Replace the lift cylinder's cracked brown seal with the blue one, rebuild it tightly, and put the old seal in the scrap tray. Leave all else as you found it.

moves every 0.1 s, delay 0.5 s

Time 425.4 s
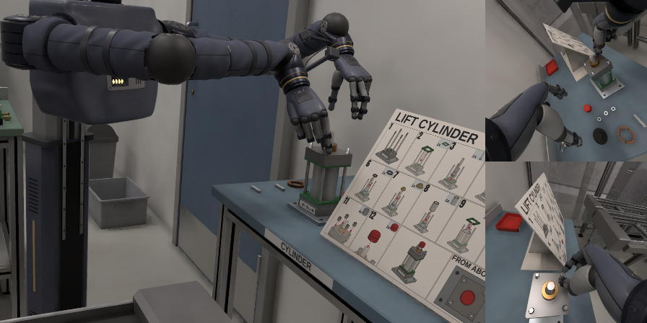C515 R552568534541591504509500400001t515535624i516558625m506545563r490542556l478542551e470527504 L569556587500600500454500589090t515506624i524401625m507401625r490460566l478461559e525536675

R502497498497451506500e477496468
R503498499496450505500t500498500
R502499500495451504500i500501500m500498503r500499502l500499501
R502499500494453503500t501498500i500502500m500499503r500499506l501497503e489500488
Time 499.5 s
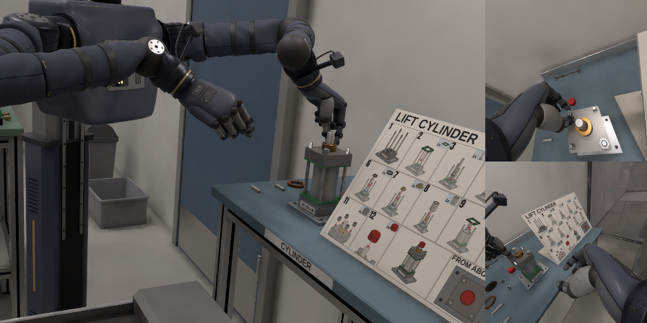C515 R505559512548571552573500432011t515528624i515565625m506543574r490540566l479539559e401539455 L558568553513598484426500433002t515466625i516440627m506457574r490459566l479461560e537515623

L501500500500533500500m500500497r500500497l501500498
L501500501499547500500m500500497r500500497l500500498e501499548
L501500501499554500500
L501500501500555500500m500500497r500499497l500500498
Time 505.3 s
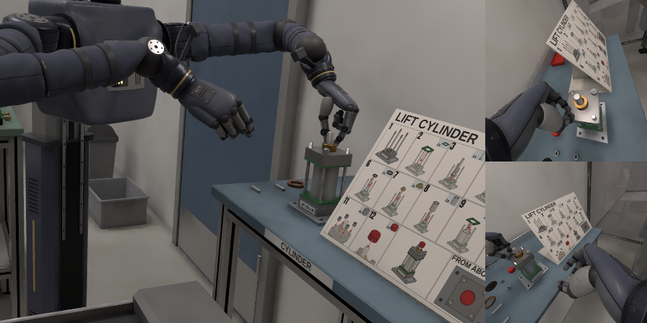C515 R505559512548571552573500432011t515528624i515565625m506543574r490540566l479539559e401539455 L558569553487598484419499559000t518462624i517444625m506456564r490459557l479460552e534517656

hold
L502499501500501500500
hold
hold
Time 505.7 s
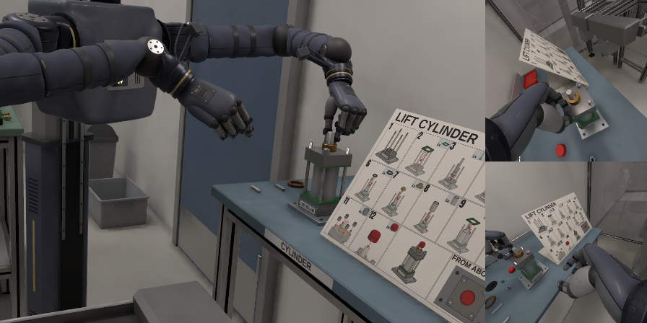C515 R505559512548571552573500432011t515528624i515565625m506543574r490540566l479539559e401539455 L558569553481598493463500593000t518463624i517444625m506455563r490458557l478459551e534521655

L503499501500492501500t497490497i500509497
L503498501500483500500t499498499i500502499
L502497501500473500500t500501500i500499500
L502497502500465500500t501502500i501498500
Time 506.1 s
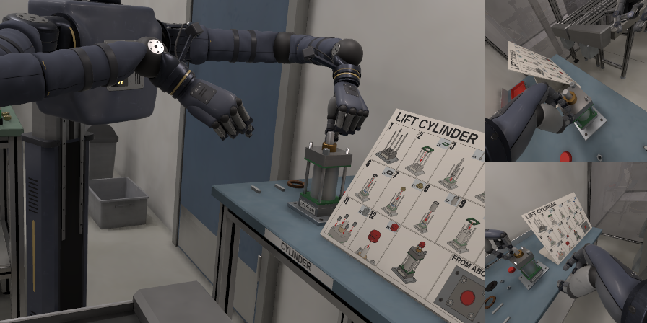C515 R505559512548571552573500432011t515528624i515565625m506543574r490540566l479539559e401539455 L558569553480598496479500598000t518463623i517444625m506455563r490458556l478458551e535525653

L501496502500461500500t500502500i500497500
L500497502500461500500t500504500i500495500m500500501r500500501l500500501
L499499501500460500500t498505500i498494500m500501505r500500503l500502504
L499500500500456500500t498504500m500501506r500501504l501503504
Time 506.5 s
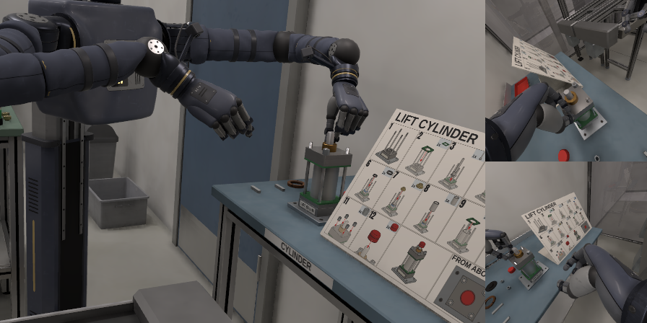C515 R505559512548571552573500432011t515528624i515565625m506543574r490540566l479539559e401539455 L558568553480598493468500595000t518464624i517444625m506455563r490458556l478458551e535524655

L499500499501451500500m500500506r500502507l500501504
L499500499501449500500t498501500m500500503l500500502
L498500499501448500500m500500502r500500503l500500502
L498501499501448500500m500500502r500500502e502494445
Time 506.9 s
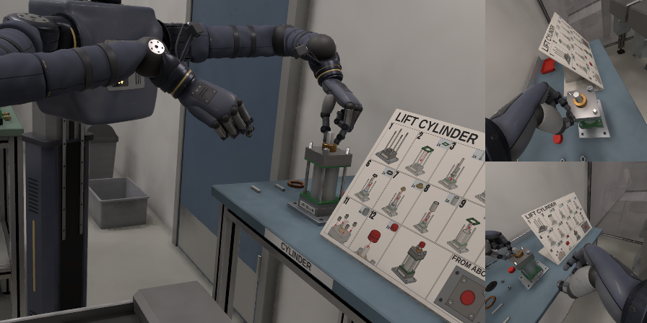C515 R505559512548571552573500432011t515528624i515565625m506543574r490540566l479539559e401539455 L558567554487598484423500564005t518467624i517440625m506455563r490458556l478458551e534520657

L497501499501449500500m500500502r500500502l501500502e498490446
L498498500501463500500m500500502e495485460
L498496500501484501500m500500502l500500502
L499497501501496501500t500501500m500500502r500500501e498492495
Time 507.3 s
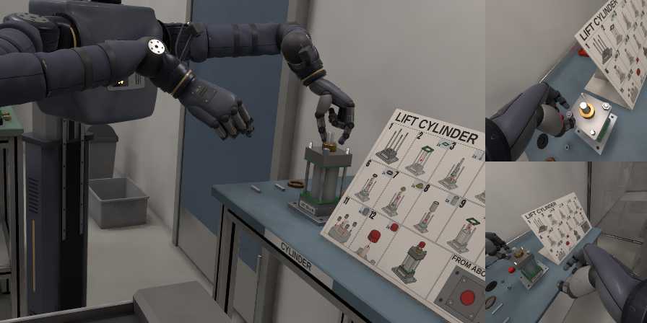C515 R505559512548571552573500432011t515528624i515565625m506543574r490540566l479539559e401539455 L559567553500598479400500499011t516471624i516435625m507456569r490460563l478460556e537518645

Lm500500502l500500501
Ll501500501
hold
hold
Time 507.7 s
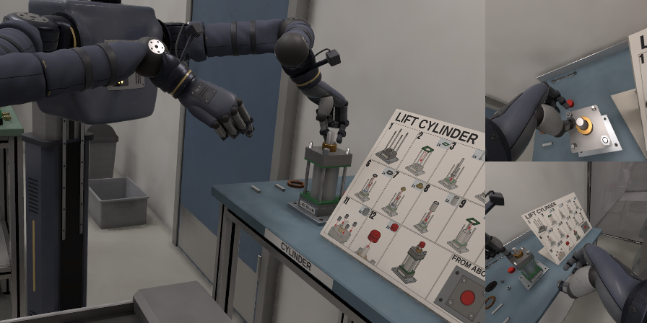C515 R505559512548571552573500432011t515528624i515565625m506543574r490540566l479539559e401539455 L559567553514598483424500436011t515471624i516435625m507456572r490460565l479460558e537514625

L499502500
L500505500
L500505500
L500504500
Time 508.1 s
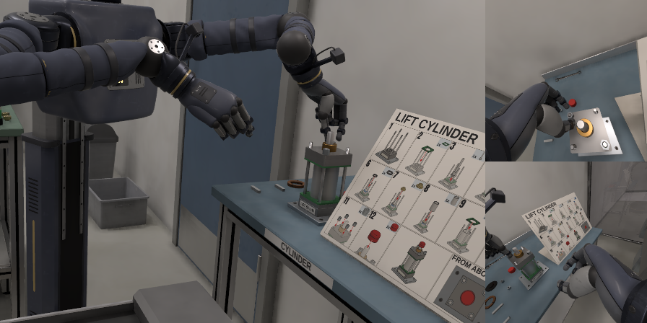C515 R505559512548571552573500432011t515528624i515565625m506543574r490540566l479539559e401539455 L558566554514598485426500433011t515472624i515435625m507457574r490460566l478460559e536512623

hold
hold
hold
hold
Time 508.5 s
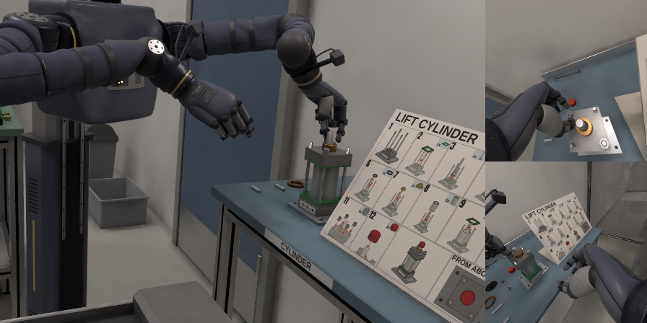C515 R505559512548571552573500432011t515528624i515565625m506543574r490540566l479539559e401539455 L558567553514598485426500433012t515472624i515435625m507457574r490460566l479461559e537513623

L500500500
L500500501
hold
hold
Lt500499500i500501500
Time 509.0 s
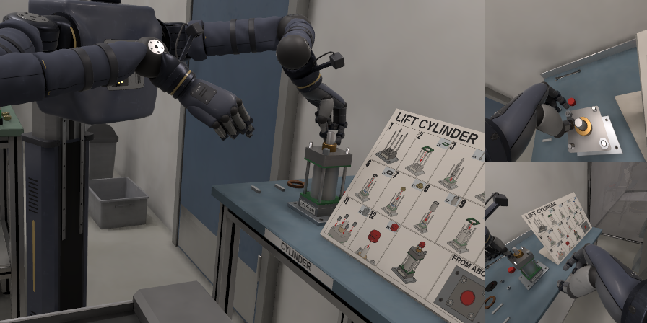C515 R505559512548571552573500432011t515528624i515565625m506543574r490540566l479539559e401539455 L558568553514598485426500433012t515472624i515435625m507457574r490460566l479461559e537513623

Lt500496500i500505500
hold
Lt500496500i500505500
Lt500497500i501505500
Lt500497500i501505500
Lt500501500
Lt500496499i500505498r500500499
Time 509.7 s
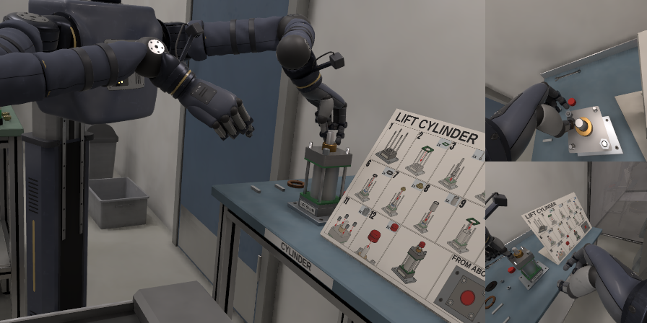C515 R505559512548571552573500432011t515528624i515565625m506543574r490540566l479539559e401539455 L558568554514598485426500433010t515471624i516436625m507457574r490460566l479461559e537513623

Lt501489496i501511495m500500497r500500497l500500498
Lt502483494i503516493
L499499500500501500500m500500497r500500497l501500497
L500499500500514500500m500500497r500500497
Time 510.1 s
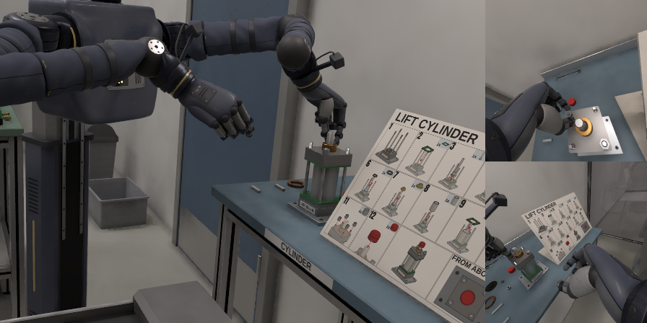C515 R505559512548571552573500432011t515528624i515565625m506543574r490540566l479539559e401539455 L558568554514598485426500433004t515468624i516441626m507457574r490460566l479461559e537513623

L501499501499532500500m500500497r500500497l501500498
L501500501499542500500m500500497r500500497l500500498e501499544
L501500501500544500500
L501499500500544500500t500489497i501512496m500500497r500500497l500500498
L500500499499544500500t498489497m500500497l500499498e496508542
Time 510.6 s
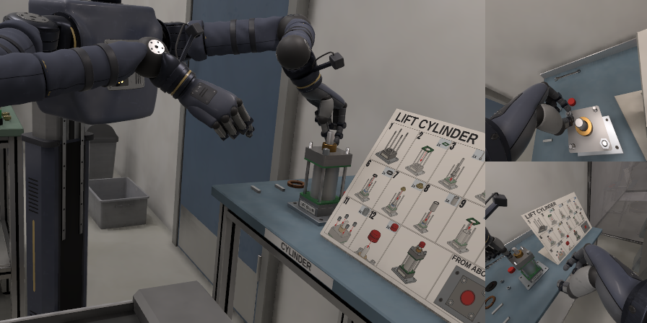C515 R505559512548571552573500432011t515528624i515565625m506543574r490540566l479539559e401539455 L558568553513598485424500435001t515465623i517443625m507456571r490460563l479460557e537513623

L500500499499544500500t498488496i501514495m500500497r500499497l500499498
L500500501500543500500t498487496i502516494m500499497l500499498
L501500502499530500500t499488496
L502500503499513500500t498487496i503516494r499499499l500499499
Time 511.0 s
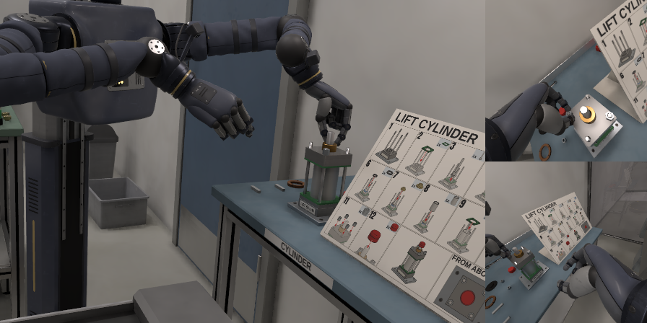C515 R505559512548571552573500432011t515528624i515565625m506543574r490540566l479539559e401539455 L559568554500598480400500499001t518465623i517443625m507456567r490460560l479460554e536514644

hold
L501500502
Lt496489496i502514495r500499500
L501500503500493501500t498495498i500506498
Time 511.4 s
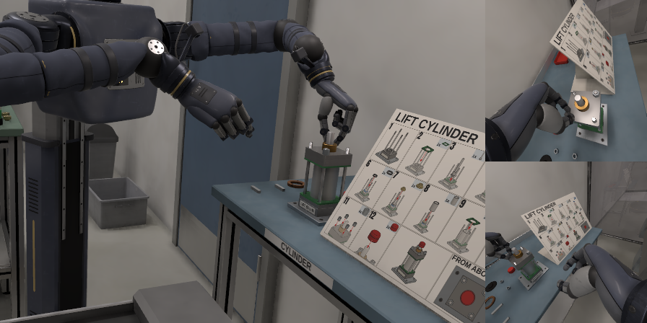C515 R505559512548571552573500432011t515528624i515565625m506543574r490540566l479539559e400539455 L558568553489598483416500555000t518463623i516444625m507455563r490459557l479459552e534517656

L501499503500485501500t500501500i500499500r500501500e500493495
L500498503501472501500t500502500i500498500r500501500
L499497503501458501500t500503500i500498500
L499497501501450500500t500504500i500498499
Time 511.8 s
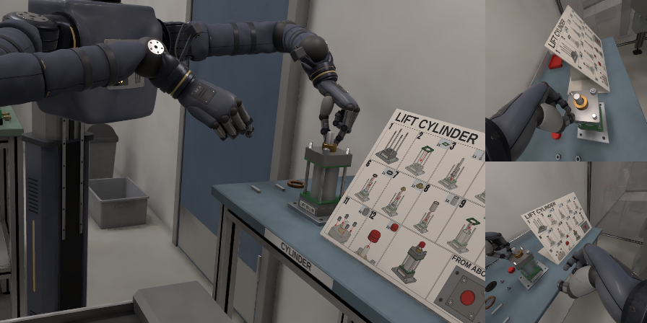C515 R505559512548571552573500432011t515528624i515565625m506543574r490540566l479539559e401539455 L558568553489598483418501557000t519463624i517444625m507455563r490458556l478458551e534518656

L498499500501448500500t498505500i499495499m500500502r500501502l500501501e505490450
L498500499501447500500t497504501i499494500m500501507r500499504l500501503
L499500499501446500500t497503500m500500505r500500505l500501503e499495443
L498500499501460500500m500500503r500500504l501502506
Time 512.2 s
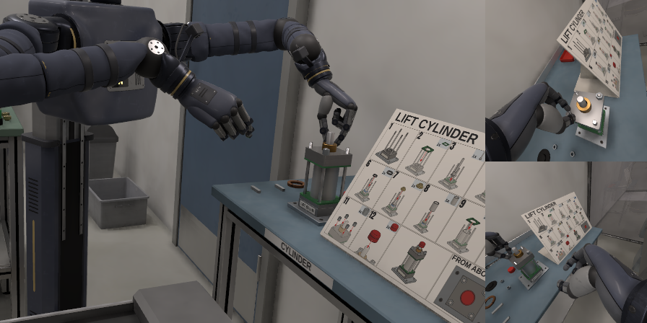C515 R505559512548571552573500432011t515528624i515565625m506543574r490540566l479539559e401539455 L558567554495598479402499521003t519465624i516440626m507455563r490459556l478458551e535515650

L499497500501482500500t498501500m500502504l500501503e496492478
L500497501m499502504r500500502l500500503
Lr500500502l500500502
Lm500500502r500500502
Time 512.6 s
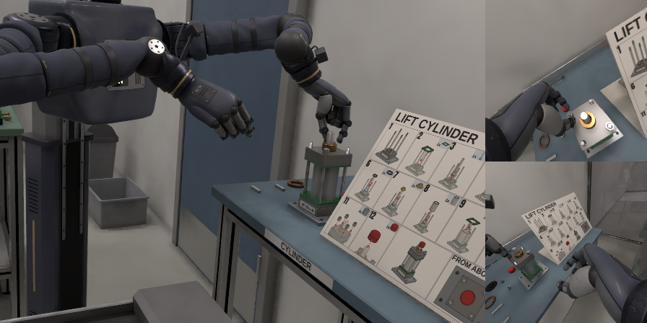C515 R505559512548571552573500432011t515528624i515565625m506543574r490540566l479539559e401539455 L558567554509598480411499455009t517470624i516435625m507456567r490459559l478459553e537512635

Lm500499502r500500502
Lr500500502l501500501
hold
L499500501500502500500m500499501
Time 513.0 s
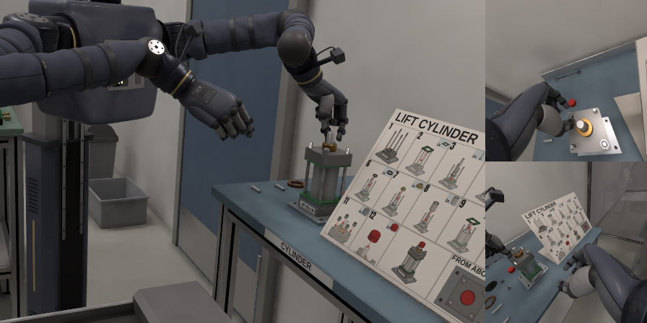C515 R505559512548571552573500432011t515528624i515565625m506543574r490540566l479539559e401539455 L558566554514598484426499433010t515471624i516434625m506458572r490459563l478460557e536510624

L500501501500510500500
L501502501500520500500
L501503501500530500500
L501504501500535500500e501502535
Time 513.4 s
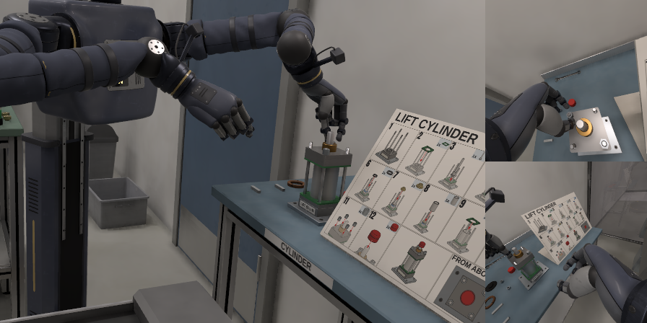C515 R505559512548571552573500432011t515528624i515565625m506543574r490540566l479539559e401539455 L558566553514598484425500433011t515471624i516434625m506457574r490459566l479461559e536510623

L501503501500528499500
L500502501499518499500
L500501499499509500500
L500501499
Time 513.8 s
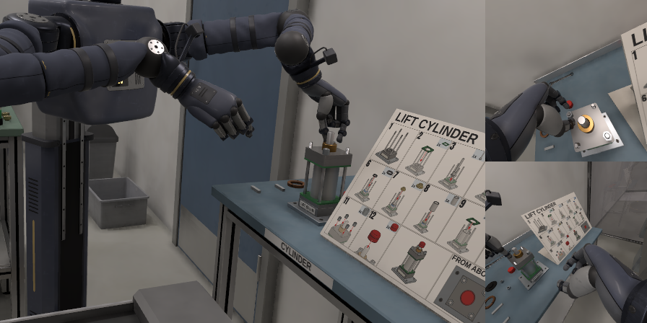C515 R505559512548571552573500432011t515528624i515565625m506543574r490540566l479539559e401539455 L558567553510598482413500451011t515471624i516434625m506456574r490459566l479461560e536510628

L500500500
L500500501500500500500
hold
hold
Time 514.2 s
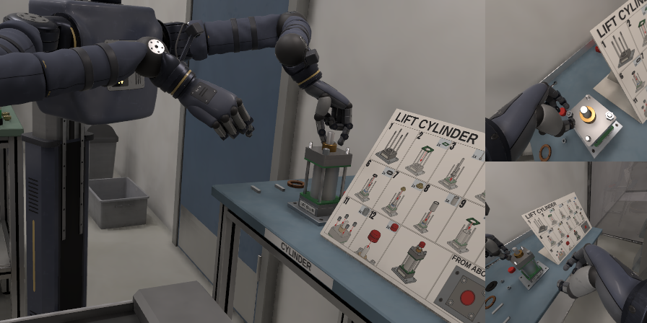C515 R505559512548571552573500432011t515528624i515565625m506543574r490540566l479539559e401539455 L558568554503598479401500486011t515471624i516434625m506456574r490459566l479461560e536512640

Lt500495500i500505500
hold
Li500506500
Lt500496500i500506500
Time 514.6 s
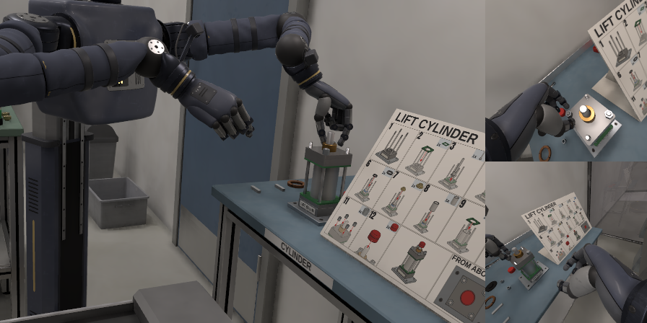C515 R505559512548571552573500432011t515528624i515565625m506543574r490540566l479539559e401539455 L558568554503598479401500486011t515471624i516434625m506456574r490459566l479461560e536512641

Lt500496500i500506500
Lt500499500i500502500
Lt501489496i502512495m500500498r500500499l500500499
Lt502479491i504522490m500500497r500500497l500500497
L500500500500504500500t503473488i505527486m500500497
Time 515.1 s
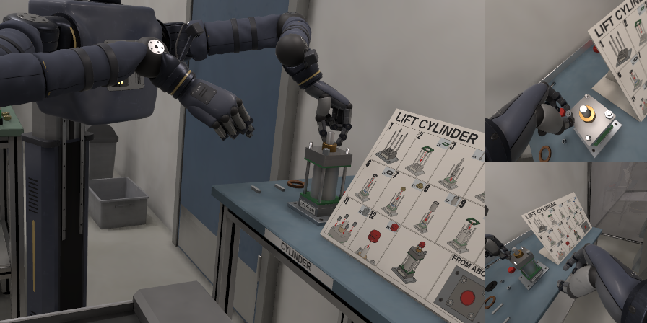C515 R505559512548571552573500432011t515528624i515565625m506543574r490540566l479539559e401539455 L558568554503598479401500486005t515467624i516439626m506456574r490459566l479461560e536512641

L500499499500521500500i504526487m500500497r500500497
L501499499500538500500t503473489i502526487m500500497r500500497l501499498e496506534
L501500500500544500500m500500497l501499498e494503535
L500500500499544500500m500500497r500500497l501499498
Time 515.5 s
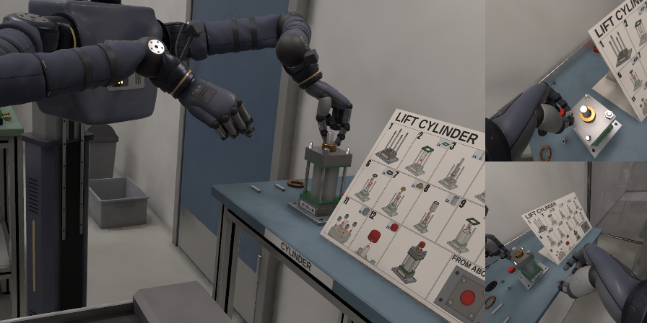C515 R505559512548571552573500432011t515528624i515565625m506543574r490540566l479539559e401539455 L558568554503598479401500486001t515465624i517443625m506456573r490459565l479461558e536512641

L500500499499542500500m500500497l500500498
L499500498500540500500m500500497r500499497l500500498e498506511
L499500498500538500500
L499500498499532501500t499474488i505527487m500500497r500499498l500499498
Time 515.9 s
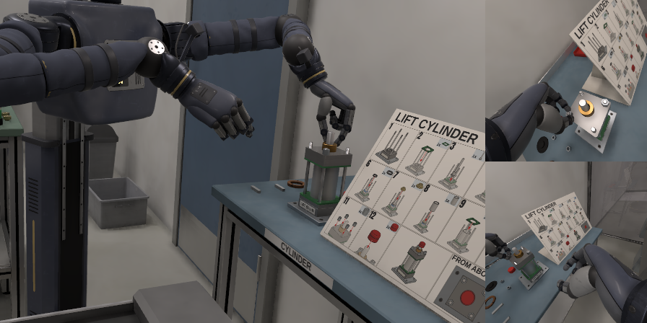C515 R505559512548571552573500432011t515528624i515565625m506543574r490540566l479539559e401539455 L559568554493598481405500532000t517465624i517443625m506456569r490459561l479460555e534513652

L500500500499518500500
hold
Lt498483492i504519490m500499499r499499499l500499499
R502500502 L503502505t495507503i499494502m500500505r500500504l500501504
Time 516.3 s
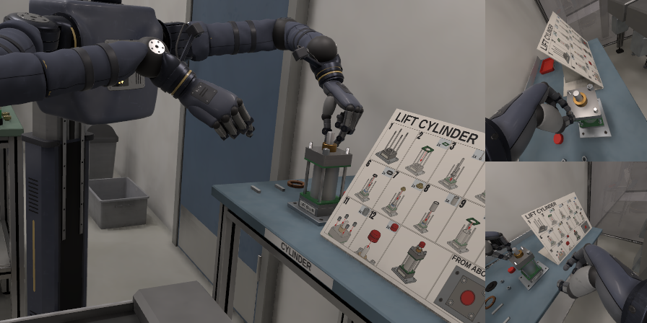C515 R505559512548571552573500432011t515528624i515565625m506543574r490540566l479539559e401539455 L559568553485598487434500576000t519464624i516443625m506456566r490459558l479460553e533516657

L503502505501496500500t494515503i498487502m500501511r500502509l501502508
L503502504501489501500i498487502
L501503503502481501500t494515502i499491500l500501504
R500500500 L500501502502472500500t497509501
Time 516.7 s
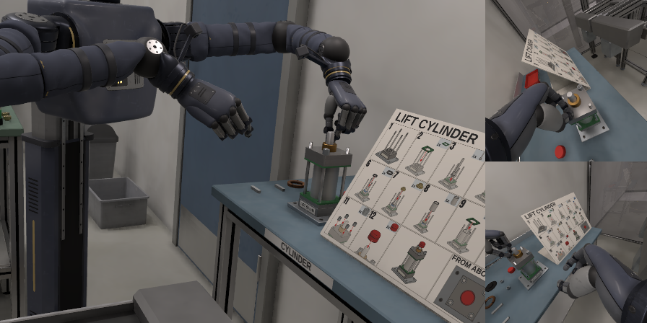C515 R505559512548570552573500432011t515528624i515565625m506543574r490540566l479539559e400539455 L558568552482598489454501589000t520456621i517449624m506456563r490458557l479459552e534518656

L498498501501465500500t499503500i500499500
L498497500500461500500t500499500
L499497500500457500500
L499499500501453500500e505488467
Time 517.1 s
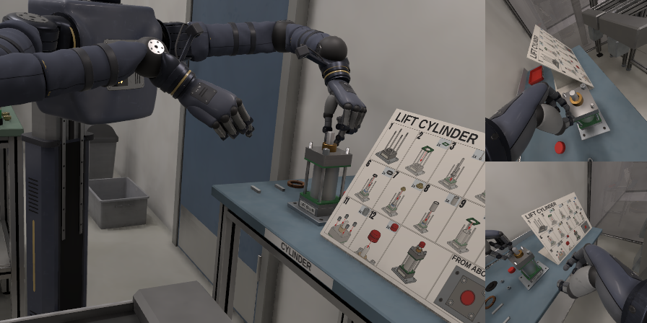C515 R505559512548571552573500432011t515528624i515565625m506543574r490540566l479539559e401539455 L558568553482598488444500583007t516469624i515437626m507457574r490460565l479461559e533518657

L499500500501448499500
L498500499501445499500e503487445
L498500499501444500500
L498499499501448500500
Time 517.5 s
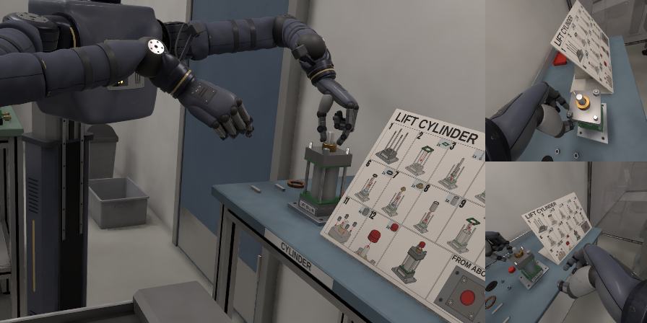C515 R505559512548571552573500432011t515528624i515565625m506543574r490540566l479539559e401539455 L558567554492598480406499535012t514472624i515435626m507457574r490460566l478461559e534513653

L498498500501468500500
L499497500501488500500
hold
L500499501501500501500
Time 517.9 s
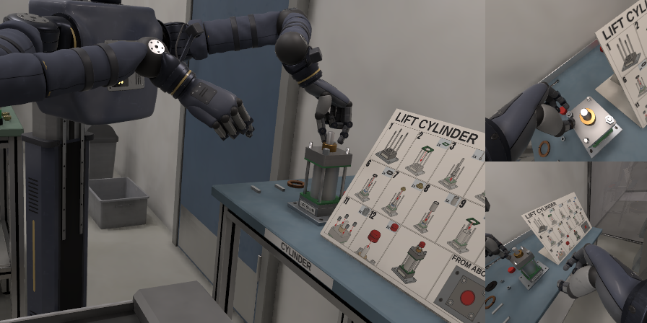C515 R505559512548571552573500432011t515528624i515565625m506543574r490540566l479539559e401539455 L558567553507598479406500467011t515472624i515435626m507457574r490460566l478461559e536509638

hold
hold
L499500500
hold
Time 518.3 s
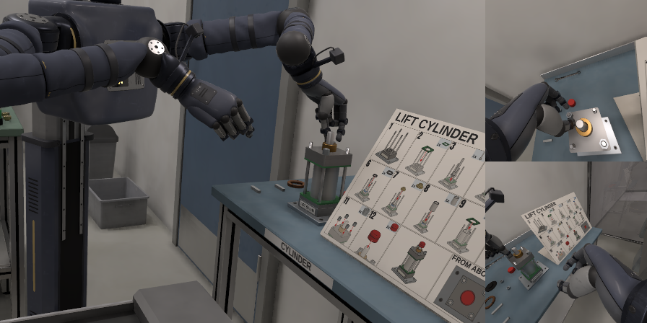C515 R505559512548571552573500432011t515528624i515565625m506543574r490540566l479539559e401539455 L558566553514598484426500433011t515472624i515435626m507457574r490460566l478461559e536509623

L500497501
L500493500
L500493500
hold
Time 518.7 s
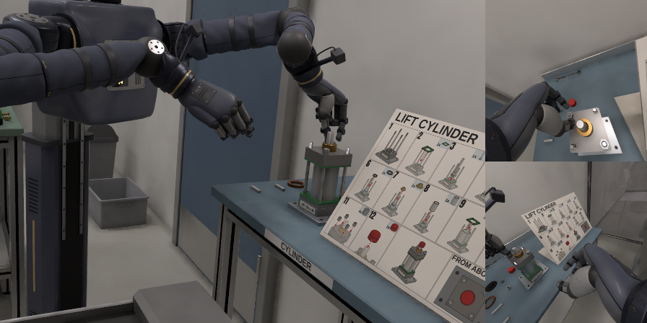C515 R505559512548571552573500432011t515528624i515565625m506543574r490540566l479539559e401539455 L558566553514598485426500433011t515472624i515435626m507457574r490460566l478461559e536509623

L500499500
hold
hold
L501493503501506500500i500499500e499493506
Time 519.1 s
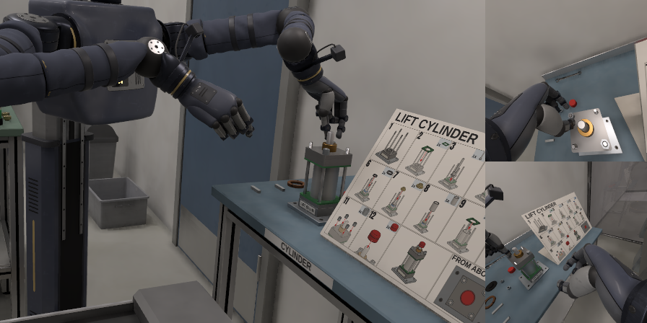C515 R505559512548571552573500432011t515528624i515565625m506543574r490540566l479539559e401539455 L558564554514598485426500433011t515472624i515435626m507457574r490460566l478461559e536508623

L502487506503513500500e499490514
L503489511506522501500e500492524
L504496515508531501500e500496533
L506499517509535501500e499499538
L506500517510535501500e498501538
L505499516510535501500
